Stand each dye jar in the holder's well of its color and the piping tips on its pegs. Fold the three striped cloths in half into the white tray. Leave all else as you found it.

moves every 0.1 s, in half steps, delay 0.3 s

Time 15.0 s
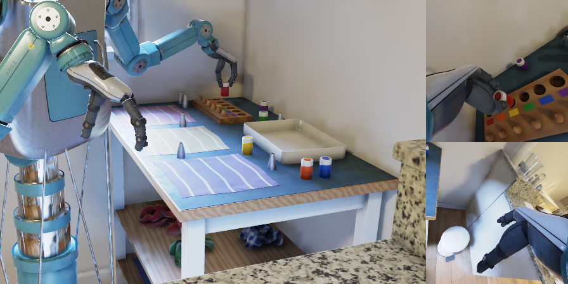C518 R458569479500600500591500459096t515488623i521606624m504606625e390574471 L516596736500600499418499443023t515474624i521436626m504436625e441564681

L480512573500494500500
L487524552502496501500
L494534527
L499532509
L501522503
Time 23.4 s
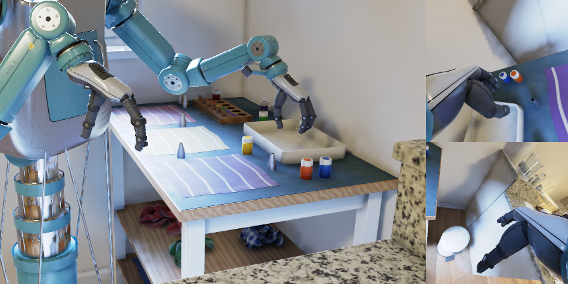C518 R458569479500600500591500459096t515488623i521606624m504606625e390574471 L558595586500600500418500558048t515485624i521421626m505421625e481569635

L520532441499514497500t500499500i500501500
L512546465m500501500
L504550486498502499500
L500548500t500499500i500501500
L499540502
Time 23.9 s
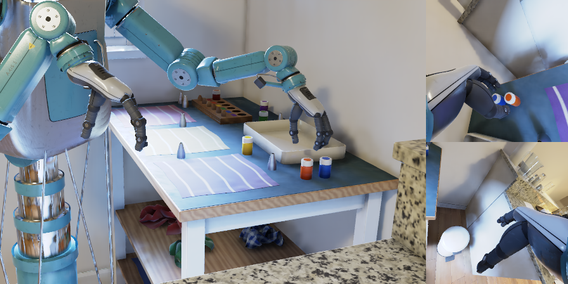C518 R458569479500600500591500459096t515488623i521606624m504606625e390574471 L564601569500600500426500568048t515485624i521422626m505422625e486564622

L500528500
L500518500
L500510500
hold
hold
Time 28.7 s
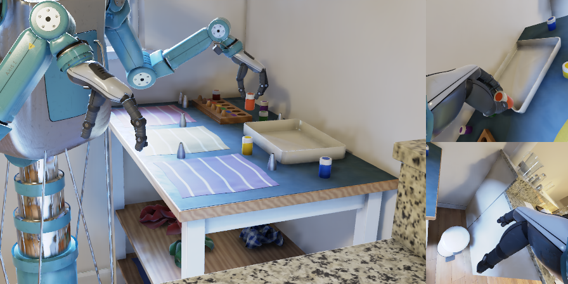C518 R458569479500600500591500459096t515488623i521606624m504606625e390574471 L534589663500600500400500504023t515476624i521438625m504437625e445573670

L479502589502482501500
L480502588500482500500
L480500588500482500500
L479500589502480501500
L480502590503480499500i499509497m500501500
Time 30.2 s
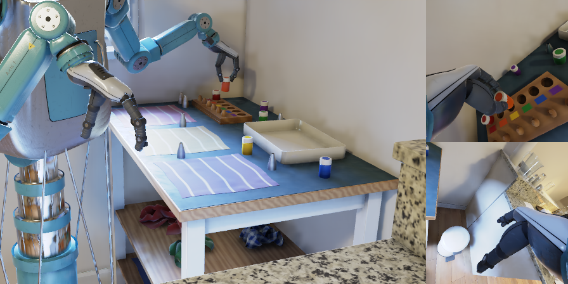C518 R458569479500600500591500459096t515488623i521606624m504606625e390574471 L517590733500600500411500455023t514476624i521438625m504437625e441562683

L496536524
L499538509
L499540502502500501500
L500534500
L501524498
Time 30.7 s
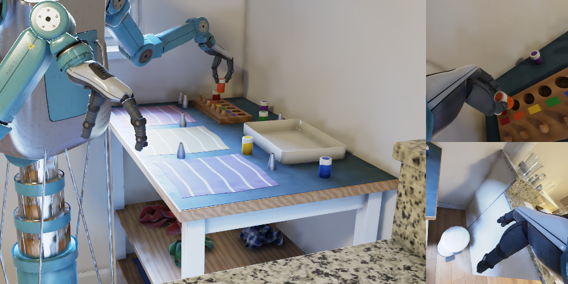C518 R458569479500600500591500459096t515488623i521606624m504606625e390574471 L515597746500600499415500447023t514476624i521438625m504437625e444560685

L500512500
L500504500
hold
hold
hold
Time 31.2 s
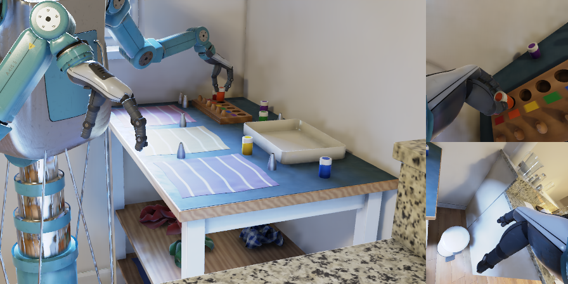C518 R458569479500600500591500459096t515488623i521606624m504606625e390574471 L515603746500600500415500447023t514476624i521438625m504437625e444561684

hold
L499502502498500496500
L499506502497500491500
L501508503497500491500
L501510503497500493500
L499510502
L500512500
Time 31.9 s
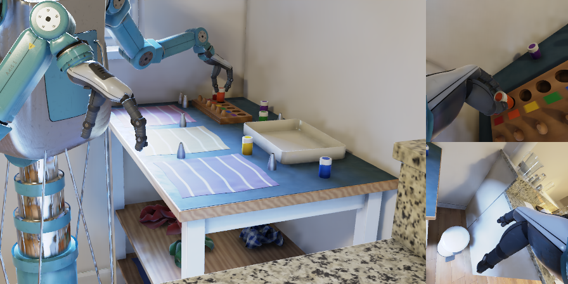C518 R458569479500600500591500459096t515488623i521606624m504606625e390574471 L515604746504600499415503447023t514476624i521438625m504437625e444562683

L500512500
L500512500
L500510500
L500508500
hold
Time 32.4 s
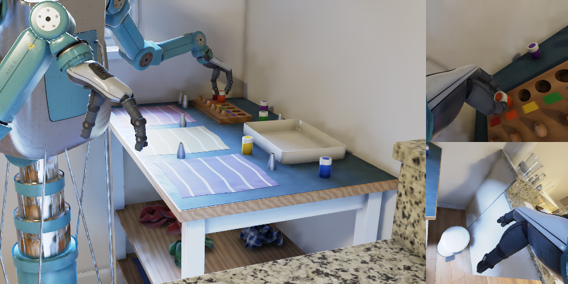C518 R458569479500600500591500459096t515488623i521606624m504606625e390574471 L515607747506600498416504447023t514476624i521438625m504437625e444562683

L500502500
hold
hold
Lt501495499i500505499m500501500
Lt501500500i500501500m500501500
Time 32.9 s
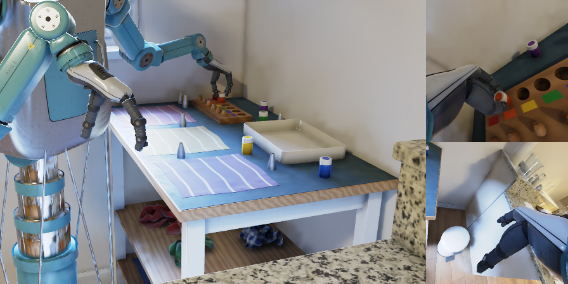C518 R458569479500600500591500459096t515488623i521606624m504606625e390574471 L515609747506600498416504447023t514476624i521438625m504437625e444562682

Lt500501500i500499500m500499500
Lt500501500i500498500m500498500
Lt500502500i500498500m500497500
Lt500503500i500497500m500496500
Lt500508500i500489500m500490500
Lt500506500i500489500m500490500
Lt501502500
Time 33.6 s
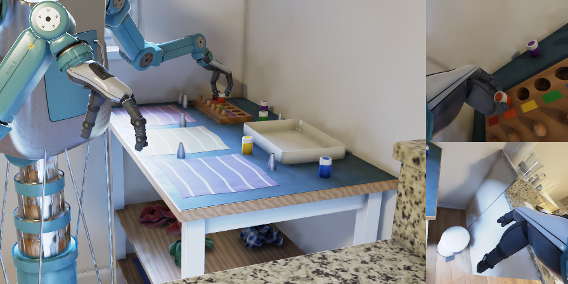C518 R458569479500600500591500459096t515488623i521606624m504606625e390574471 L515609747506600498415504447029t514479624i521435626m504434625e444562682

hold
hold
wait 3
L500494500
L500486500
L500472500
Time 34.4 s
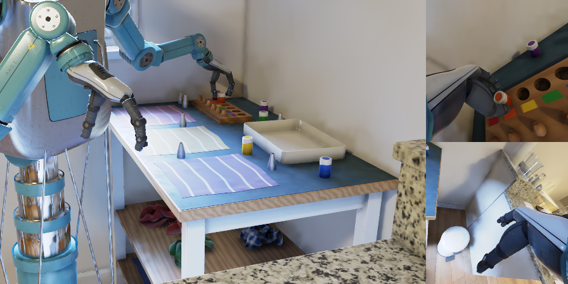C518 R458569479500600500591500459096t515488623i521606624m504606625e390574471 L515609747506600498416504447044t515483624i521424626m504424625e444562682

L499460497
L501450484500502500500
L503450466499504502500
L507464442501508503500
L509482422501510503500
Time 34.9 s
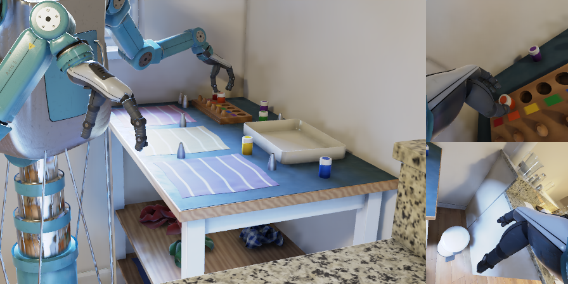C518 R458569479500600500591500459096t515488623i521606624m504606625e390574471 L515600745506600498415504447044t515483624i521424626m504424625e442562683

L510494410499512502500
L511498409499512502500
L511498409499512502500
L510498410499512502500
L511498411499512502500
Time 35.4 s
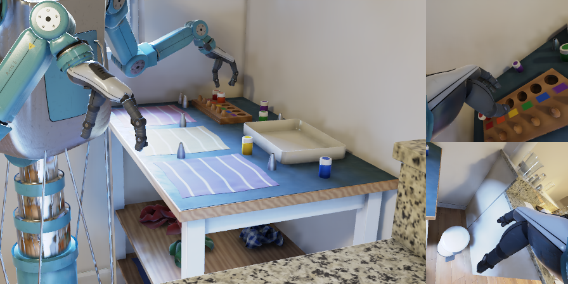C518 R458569479500600500591500459096t515488623i521606624m504606625e390574471 L517595726504600498411503455044t515483624i521424626m504424625e437569678

L513498410501512503500
L511498409501512503500
L511498409499512502500
L510500410499512502500
L511498411499512502500m500499500
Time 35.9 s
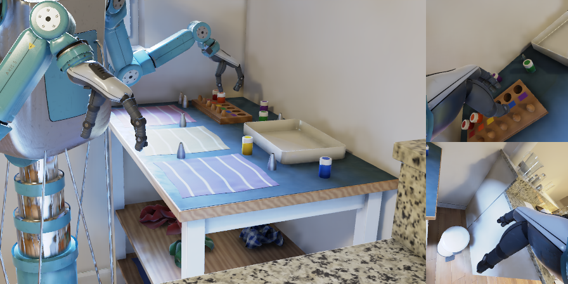C518 R458569479500600500591500459096t515488623i521606624m504606625e390574471 L520594704502600499407502463044t515483624i521424626m504424625e434573673

L511500411499512502500
L510500410500512500500
L510500410502512501500
L511500409501514503500t500501500i500499500
L513500410499514502500
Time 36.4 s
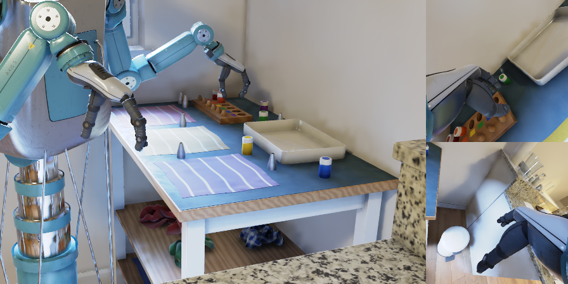C518 R458569479500600500591500459096t515488623i521606624m504606625e390574471 L523594678501600500403501474044t515483624i521424626m504423625e434578666

L511500411500512500500m500499500
L511502411500512500500
L510502410500512500500t500501500i500499500
L513502410497512501500
L513504410497512501500t500501500i500499500m500499500
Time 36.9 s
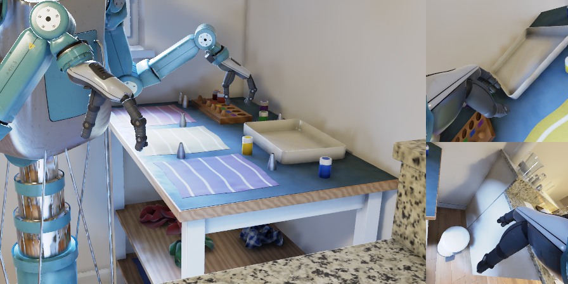C518 R458569479500600500591500459096t515488623i521606624m504606625e390574471 L525594655500600501401500485046t515483624i521423626m504422625e439581661

L511504411500512500500t500501500e526512462
L510504410500512500500t500501500i500499500
L513504410500512500500t500501500
L512506414500512500500
L509518426498510499500
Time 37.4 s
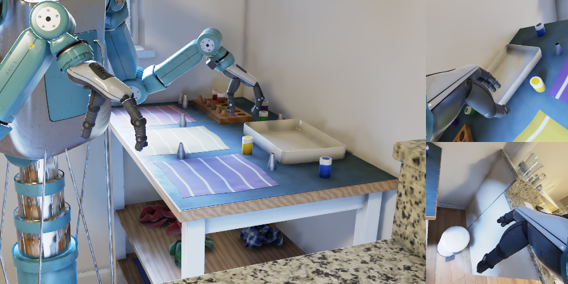C518 R458569479500600500591500459096t515488623i521606624m504606625e390574471 L528595631500600500400500496048t515485624i521422626m504421625e446583652

L506534444498508499500t500499500i500501500
L504548469m500501500
L502552489
L498546499
L500536500
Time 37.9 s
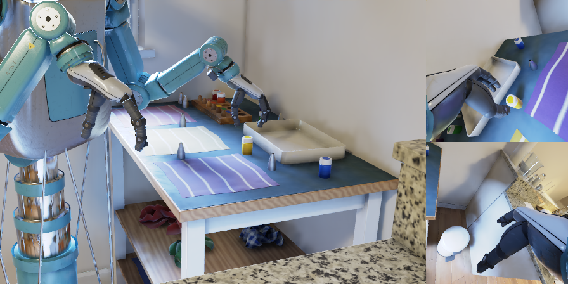C518 R458569479500600500591500459096t515488623i521606624m504606625e390574471 L531602614500600500400500504048t515484624i521422626m504421625e448585644

L500526500
L500518500
L500510500
hold
hold
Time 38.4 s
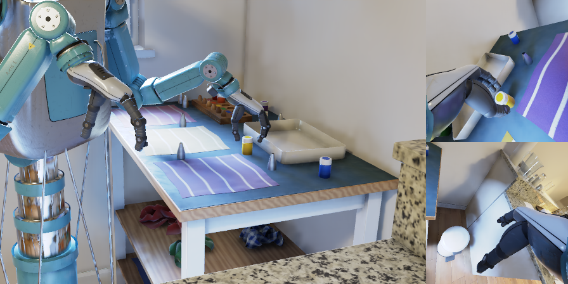C518 R458569479500600500591500459096t515488623i521606624m504606625e390574471 L531611614500600500400500504047t515484625i521422626m504422625e444586644

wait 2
Lt500495500i500506500m500505500
hold
Lt500495500i500506500m500505500
Lt500496500i500506500m500505500
Lt500496500i500506500m500505500
Lt500496500i500506500m500505500
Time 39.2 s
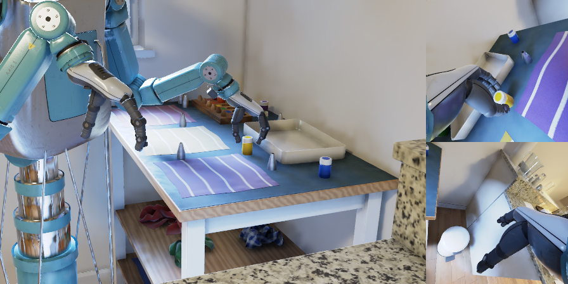C518 R458569479500600500591500459096t515488623i521606624m504606625e390574471 L531611614500600500400500504038t515480625i521427626m504427625e444586644

Lt500495500i500506500m500505500
Lt500495500i500506500m500505500
Lt500500499i500502500m500505500
Lt500500499i500501499m500505500
Lt500496499i500504499m500500499
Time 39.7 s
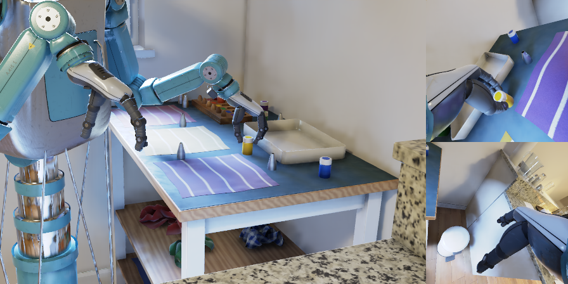C518 R458569479500600500591500459096t515488623i521606624m504606625e390574471 L531611614500600500400500504026t515476625i521435626m504434625e444586644

Lt500491499i500506499m500500499
Lt501488498i500508498m500501499
hold
hold
hold
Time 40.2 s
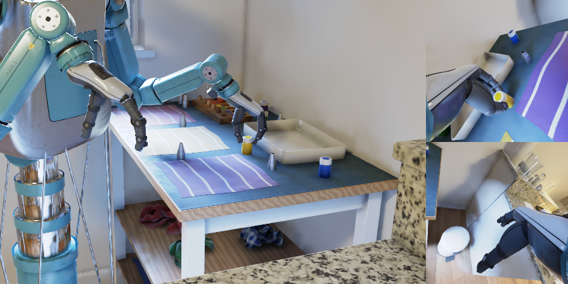C518 R458569479500600500591500459096t515488623i521606624m504606625e390574471 L531611614500600500400500504024t515475624i521437626m504436625e444586644

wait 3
Lm500503499
hold
Lt502489498
Li499508498
hold
L500494500t501488498
L500484500
L500470500i499509497m501503499
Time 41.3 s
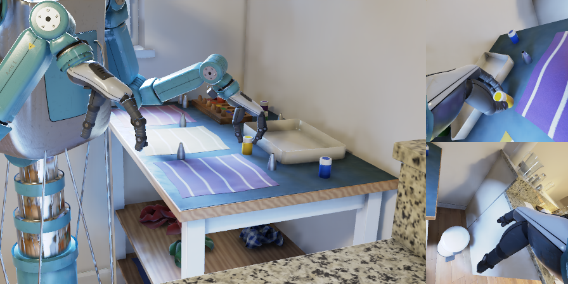C518 R458569479500600500591500459096t515488623i521606624m504606625e390574471 L531611614500600500400500504023t515475625i521437626m504437625e444586644

L500456500t501488497
L499442502
L499434504
L497436522500498500500
L495446543499496502500
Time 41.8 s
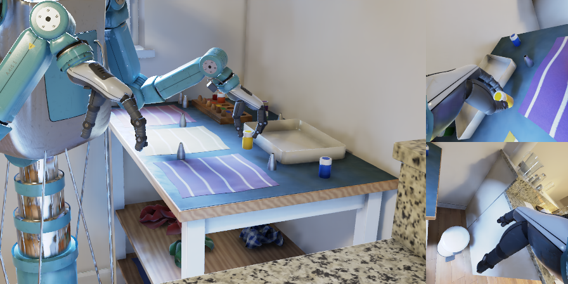C518 R458569479500600500591500459096t515488623i521606624m504606625e390574471 L530604614500600500400500504023t515475625i521437626m504437625e448585644

L491466567501492503500
L489486584502488501500
L488498593500488500500
L488498593500488500500
L488498593500488500500
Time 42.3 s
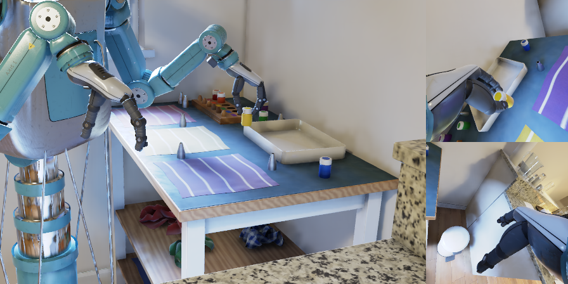C518 R458569479500600500591500459096t515488623i521606624m504606625e390574471 L529591624500600500400500500023t515475625i521437626m504437625e450583650

L488498593500488500500
L490498594500486500500
L490498594502486501500
L491500593502488501500
L491500593503488499500
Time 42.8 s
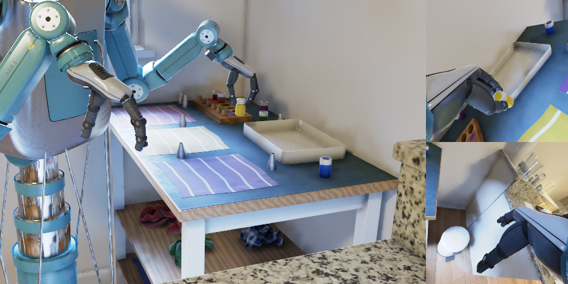C518 R458569479500600500591500459096t515488623i521606624m504606625e390574471 L526590649500600499401500489023t515475625i521437626m504437625e442581659

L491500593501488498500
L491500593500486500500
L491500595502486501500
L492500594502486501500
L492500594500488500500
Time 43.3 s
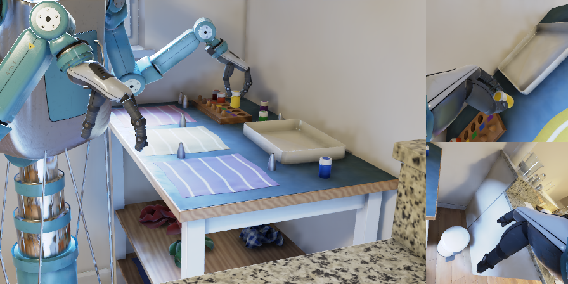C518 R458569479500600500591500459096t515488623i521606624m504606625e390574471 L524590671500600500402500479023t515475625i521437626m504437625e439579664

L492502594500488500500
L492502594501486498500
L494502592503486499500
L495500593502486501500
L495500593502488501500
